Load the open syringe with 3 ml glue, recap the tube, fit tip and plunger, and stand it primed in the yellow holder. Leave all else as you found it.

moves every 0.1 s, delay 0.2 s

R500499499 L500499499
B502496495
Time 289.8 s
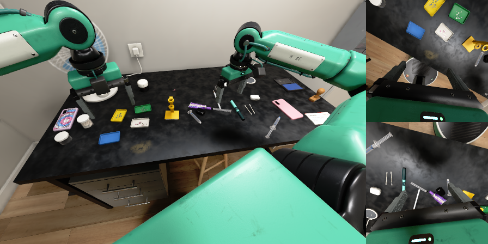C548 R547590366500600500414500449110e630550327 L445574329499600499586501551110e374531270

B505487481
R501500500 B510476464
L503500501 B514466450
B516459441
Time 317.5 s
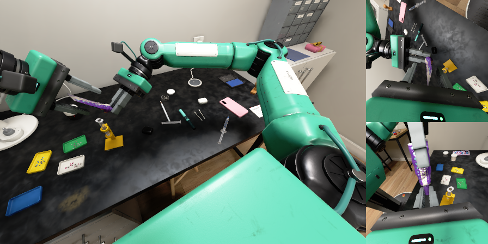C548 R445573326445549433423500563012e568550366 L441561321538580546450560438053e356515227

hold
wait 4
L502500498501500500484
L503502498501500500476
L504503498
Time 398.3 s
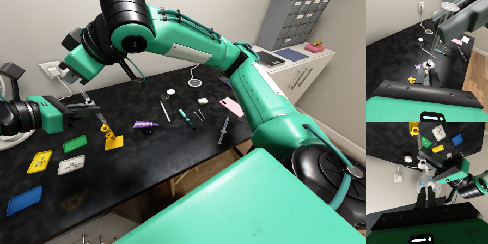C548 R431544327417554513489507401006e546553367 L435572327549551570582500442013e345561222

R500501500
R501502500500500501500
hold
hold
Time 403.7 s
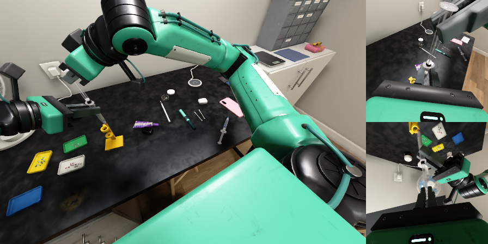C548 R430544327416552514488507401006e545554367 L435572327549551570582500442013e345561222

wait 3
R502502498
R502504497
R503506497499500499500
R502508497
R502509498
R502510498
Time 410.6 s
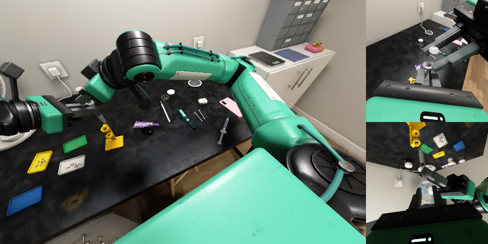C548 R431559327416553513488506401028e549563367 L435571328549551571582501442013e345561222

R512493498 L499500501499498500500
R515491498 L495500504498495501500
R516489498 L487503510497489502500
R515490497 L480507514496485502500
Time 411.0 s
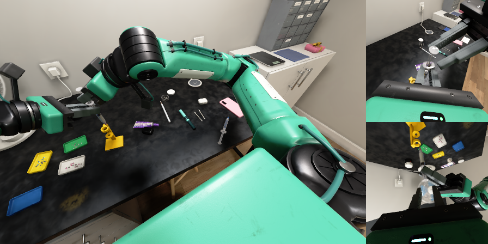C548 R435556327416553513488506401028e553562368 L434572328548552571583500444013e345560223

R511493498 L484509512497488501500
R507495498 L491508506499493501500
R504497498 L497505501
L500501499500499500500
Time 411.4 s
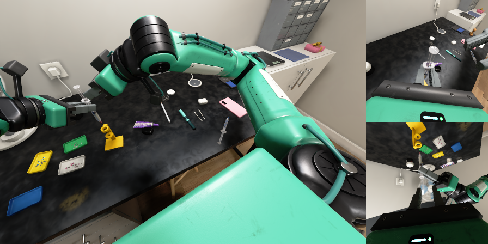C548 R440553326416553513488506401028e556560367 L428575333535556575591500458013e346560225

hold
hold
hold
hold
hold
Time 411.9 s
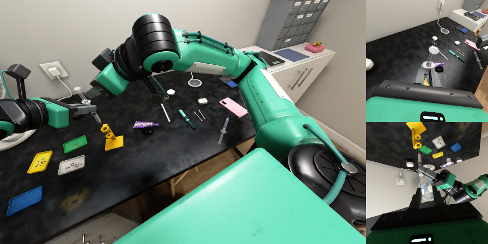C548 R441553326416553513488506401028e556560367 L427576333533556576592500461013e346561225

L501502500
L501506500
L500512499
L500517499
L501520499
L501523499
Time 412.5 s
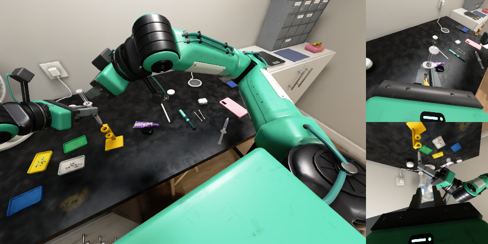C548 R441553326416553513488506401028e556560367 L427580334533556576592500461013e346564225

L500524499e500511497
L500522500e500508498
L500519500
L500516499
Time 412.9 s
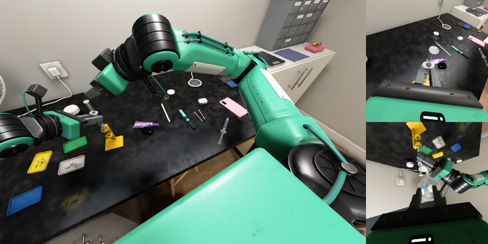C548 R441552326416553513488506401028e556560367 L427589334533556576592500461013e346568224

L500512499
L501508499
L501505499
hold
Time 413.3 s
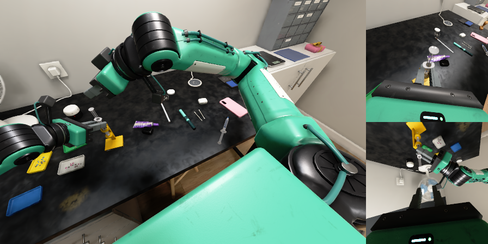C548 R441552326416553513488506401028e556559367 L427596334533556576592499461013e346571223

L500500500
L500500500
hold
hold
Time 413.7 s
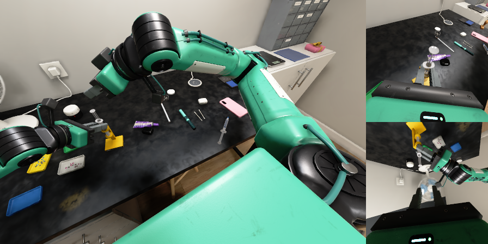C548 R441552326416553513488506401028e556559368 L427597334533556576592499461013e346572223

L500500499500500501523
hold
hold
L501499499500500500500
L501497497500500500506
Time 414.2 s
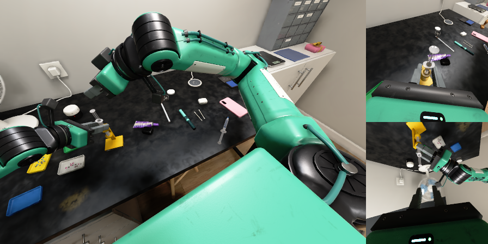C548 R441552326416553513488506401028e556559367 L427598334533556576592500461036e346572223

L499495494
L496490488
L493485482
L492480478
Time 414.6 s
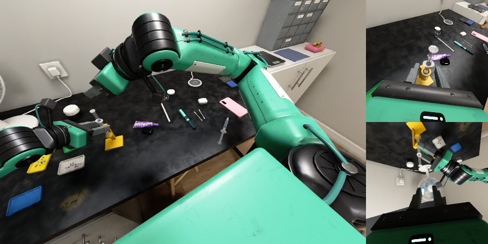C548 R441552326416553513488506401028e556559367 L426597332533556576592500461042e346572222

L492477478
L492475479500500500503
L493474481
L494476484
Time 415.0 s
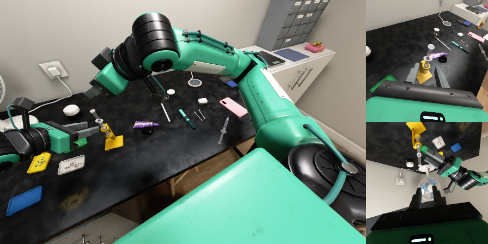C548 R441552326416553513488506401028e556559368 L423589324533556576592500461042e344567212

L497482488
L499490494
L500496498
hold
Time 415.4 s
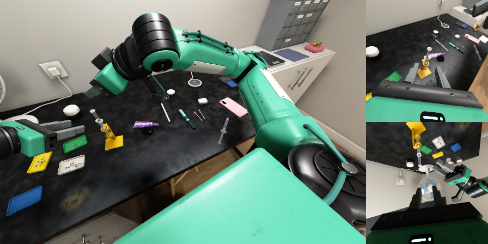C548 R441552326416553513488506401028e556559368 L420580317532556576592500461045e343562204

hold
hold
hold
hold
